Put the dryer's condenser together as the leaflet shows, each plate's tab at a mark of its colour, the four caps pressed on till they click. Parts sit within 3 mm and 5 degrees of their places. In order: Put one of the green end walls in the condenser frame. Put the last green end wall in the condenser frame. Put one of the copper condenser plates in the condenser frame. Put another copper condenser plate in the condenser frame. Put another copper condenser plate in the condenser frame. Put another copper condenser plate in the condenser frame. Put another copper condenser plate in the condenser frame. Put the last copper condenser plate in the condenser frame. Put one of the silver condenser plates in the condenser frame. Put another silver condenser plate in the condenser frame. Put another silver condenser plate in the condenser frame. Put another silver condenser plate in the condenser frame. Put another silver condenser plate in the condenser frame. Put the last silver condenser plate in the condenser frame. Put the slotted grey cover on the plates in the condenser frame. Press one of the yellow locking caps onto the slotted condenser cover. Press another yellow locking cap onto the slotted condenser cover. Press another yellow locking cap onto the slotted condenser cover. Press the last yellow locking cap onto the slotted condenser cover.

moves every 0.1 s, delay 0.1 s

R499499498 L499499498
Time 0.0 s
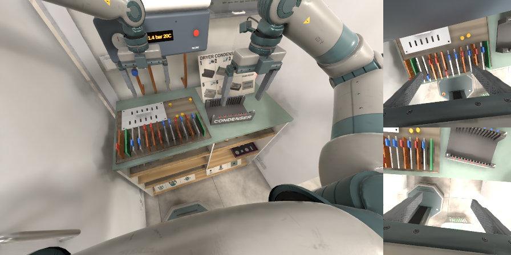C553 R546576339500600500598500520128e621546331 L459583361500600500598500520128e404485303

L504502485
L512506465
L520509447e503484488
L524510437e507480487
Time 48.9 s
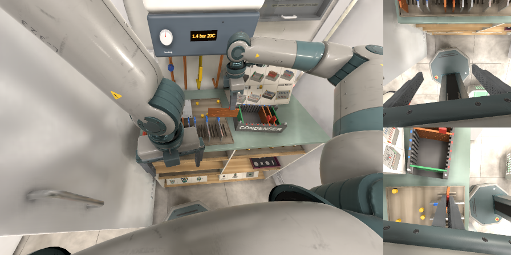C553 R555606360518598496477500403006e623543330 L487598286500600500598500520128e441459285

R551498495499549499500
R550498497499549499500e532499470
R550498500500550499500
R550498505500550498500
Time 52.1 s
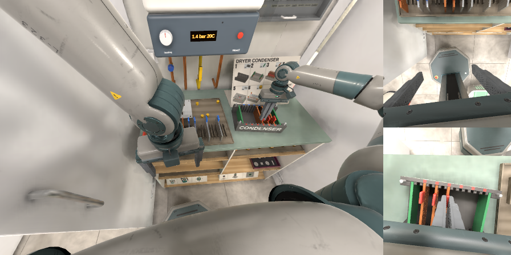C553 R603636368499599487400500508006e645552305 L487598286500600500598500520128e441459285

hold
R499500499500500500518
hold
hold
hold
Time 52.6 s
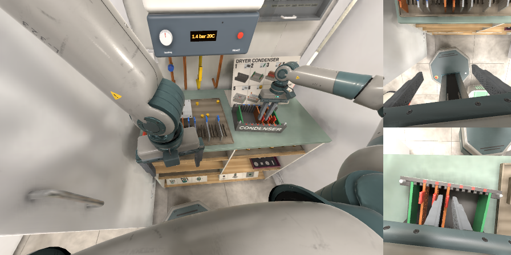C553 R603636368499599486400500508024e645552305 L487598286500600500598500520128e441459285

R499488499
R498469499
R484460499501500500500
R461464497503499500500
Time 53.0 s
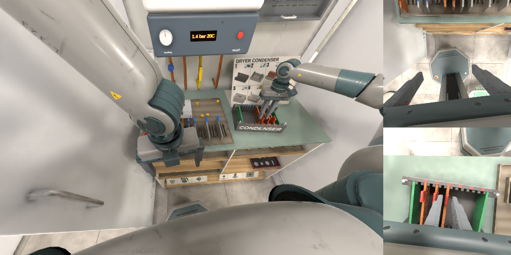C553 R602631368499599487400500508024e645551305 L487598286500600500598500520128e441459285

R438476496504498500500
R423487496506497500500
R415494496507497500500e471499536
R413498495508497500500
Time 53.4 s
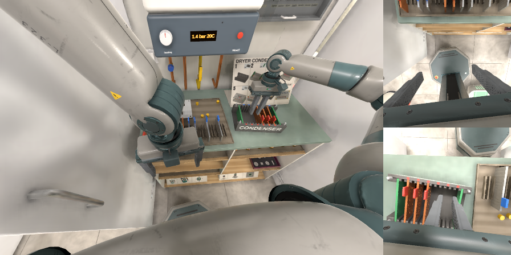C553 R583624368500600492400500505024e642550310 L487598286500600500598500520128e441459285

R412498495509497500500
R412498495510497500500
R411498495510497501500
R411499495510496501500e445503543
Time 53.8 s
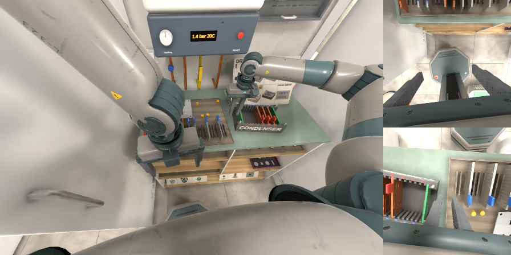C553 R550623368501600504400501502024e625551328 L487598286500600500598500520128e441459285

R411499496510496501500
R412498496510496501500
R412498495510497501500
R412498495510497501500
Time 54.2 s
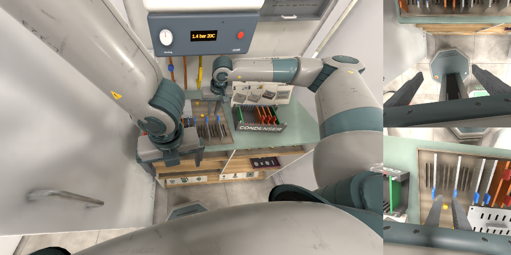C553 R522623368500599515400501497024e604551342 L487598286500600500598500520128e442459285

R411499495509497501500e421505529
R412499495509497501500e418502524
R419504495507497501500
R431512495506498501500
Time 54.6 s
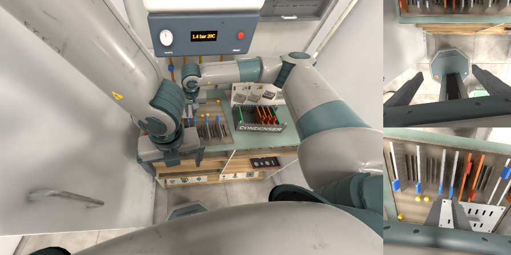C553 R496624367499597523400501495024e585553349 L487599286500600500598500520128e442459285

R450515496
R471511497
hold
hold
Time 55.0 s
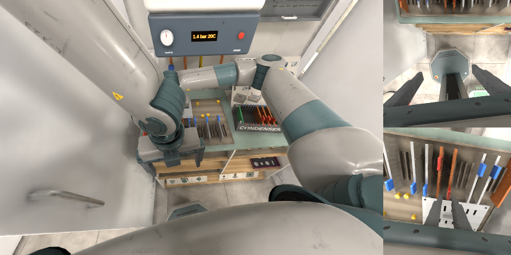C553 R481628367499596527400501494024e567556353 L487599286500600500598500520128e443459285

hold
hold
R500508499
R500517498
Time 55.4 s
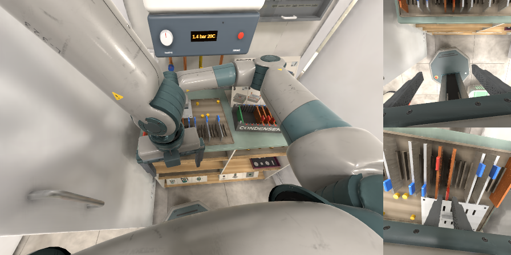C553 R480628367498596527400500493024e565556353 L487599286500600500598500520128e442459285

R500521498501500500500
R500519498
hold
R500505499
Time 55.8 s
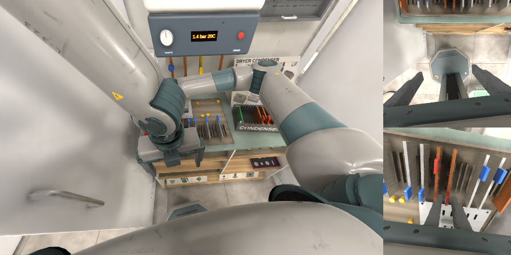C553 R481635366498596528400500493024e565561352 L487599286500600500598500520128e442459285

hold
R500500499
R500499499500500500476
hold
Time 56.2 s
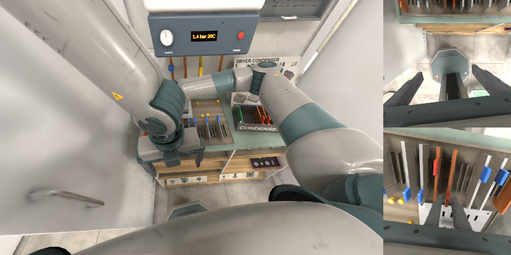C553 R481636366498596528400500493009e566561352 L487599286500600500598500520128e442459285

hold
hold
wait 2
R499484499
R499466499
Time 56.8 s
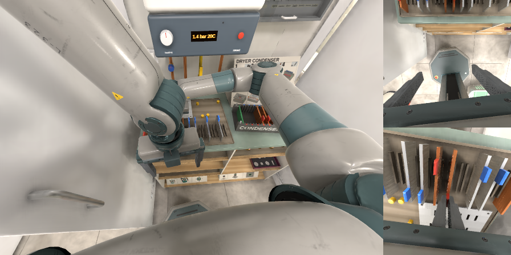C553 R481635366498596528400500493006e566561352 L487599286500600500598500520128e442459285

R499445499e501467503
R502433498500498500500e505458503 Le498502503
R514433499500493500500e520458501
R528442499500485500500e539465496
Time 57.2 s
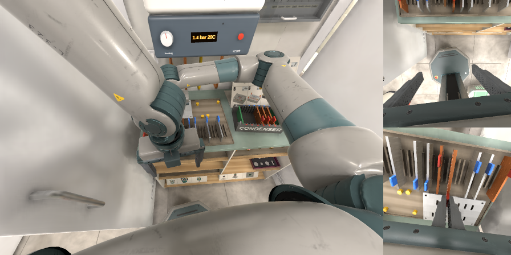C553 R482616366497596528400500491006e568549353 L487599285500600500598500520128e443459285

R542461499500473500500e560477490
R550479498500462500500 Le497502502
R553492496501455500500
R552497494501452501500
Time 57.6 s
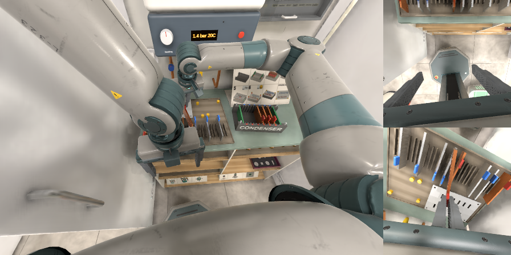C553 R496606366487596526411500455006e590542348 L487598286500600500598500520128e442459285

R550499493501451501500
R548499492501451501500
R548498492501451501500
R548498492501451501500
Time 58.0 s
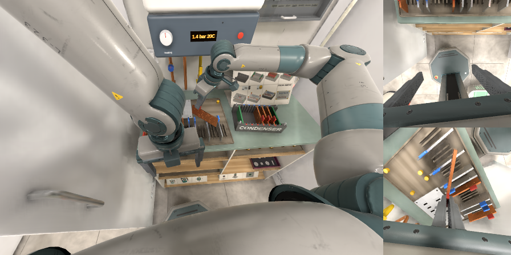C553 R513606364474595516448500414006e613545337 L487599286500600500598500520128e442459285

R550498493500451501500
R551498493500451501500
R553498494500451501500
R555499495500451501500
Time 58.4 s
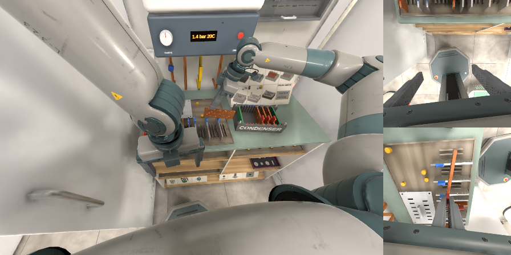C553 R530606361468595499501500400006e627547326 L487599286500600500598500520128e442459285

R557498497500451501500e521500481
R560498499500451501500
R563498501499451501500
R566498503499450501500
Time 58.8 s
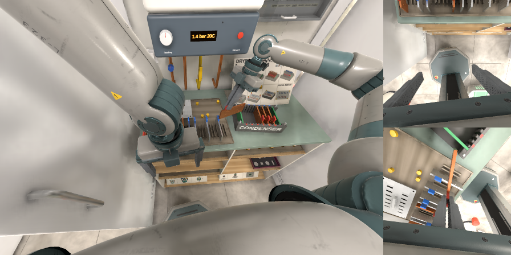C553 R550605361472594482554500416006e634548319 L487598286500600500598500520128e442459285

R569498506499450500500
R573499510499450500500
R577500514499451499500e499498501
R578502516499454499500e499497501
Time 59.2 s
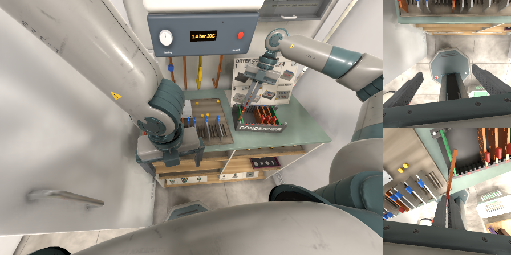C553 R573605364484594468590501457006e635548318 L487598286500600500598500520128e441459285

R570509516500463499500
R556517514500474499500
R535515509
R517509505501493498500
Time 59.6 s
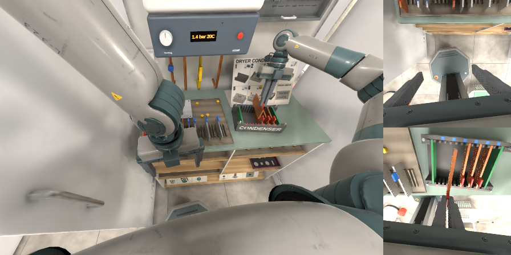C553 R593610368495593464599501490006e636549317 L487599286500600500598500520128e442459285

hold
hold
hold
hold
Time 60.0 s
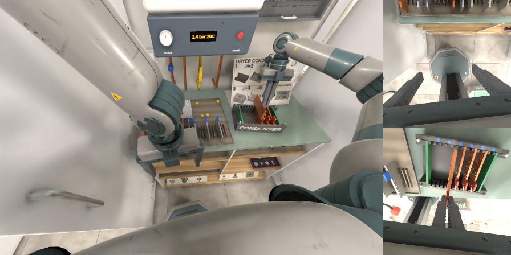C553 R595611369497594465600500493006e636549317 L487599286500600500598500520128e442459285

hold
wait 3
R498509499
R498519499
R498525499
